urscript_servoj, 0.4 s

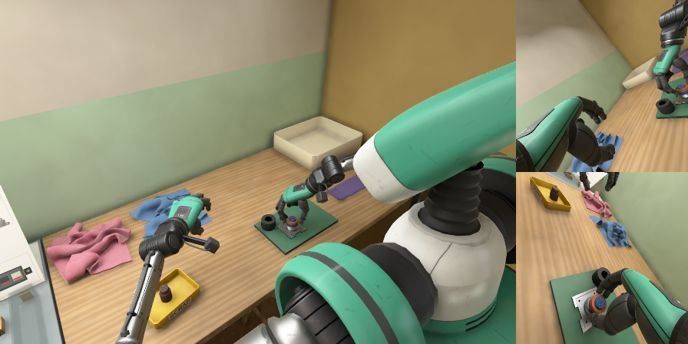R joints 98 51 -106 114 63 -42 32, 486 -79 856, 0 -1 -100, 74 67 -1, 35, tips 15 22 125, 24 72 125, 6 72 125, -10 43 56, -22 42 51. L joints 22 72 -21 117 97 -22 -28, 533 201 963, 43 -38 -81, -60 55 -58, 46, tips 15 -16 124, 24 -77 125, 6 -77 125, -10 -40 66, -22 -39 59. Torso joints 232. Base. Camera -84 403 1530, 71 -44 -55, -54 -84 -2
servoj([1.7035, 0.8910, -1.8564, 1.9929, 1.1043, -0.7361, 0.5661]) # right
rq_move(161) # right
set_thumb([0.015, 0.022, 0.125]) # right
set_index([0.024, 0.072, 0.125]) # right
set_middle([0.006, 0.072, 0.125]) # right
set_ring([-0.010, 0.043, 0.056]) # right
set_little([-0.022, 0.042, 0.051]) # right
servoj([0.3884, 1.2479, -0.3745, 2.0362, 1.6905, -0.3897, -0.4807]) # left
rq_move(132) # left
set_thumb([0.015, -0.016, 0.124]) # left
set_index([0.024, -0.077, 0.125]) # left
set_middle([0.006, -0.077, 0.125]) # left
set_ring([-0.010, -0.040, 0.066]) # left
set_little([-0.022, -0.039, 0.059]) # left
set_torso([0.232])
set_base([0.000, 0.000, 0.0000])

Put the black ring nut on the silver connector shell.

servoj([1.7500, 0.8861, -1.8224, 1.9592, 1.3144, -0.7415, 0.3196]) # right
rq_move(40) # right
set_thumb([0.015, -0.001, 0.124]) # right
set_index([0.024, 0.096, 0.125]) # right
set_middle([0.007, 0.096, 0.125]) # right
set_ring([-0.010, 0.042, 0.064]) # right
set_little([-0.021, 0.040, 0.057]) # right
servoj([0.3894, 1.2466, -0.3751, 2.0350, 1.6903, -0.3907, -0.4812]) # left
rq_move(131) # left
set_thumb([0.015, -0.015, 0.124]) # left
set_middle([0.006, -0.078, 0.125]) # left
set_little([-0.021, -0.039, 0.059]) # left
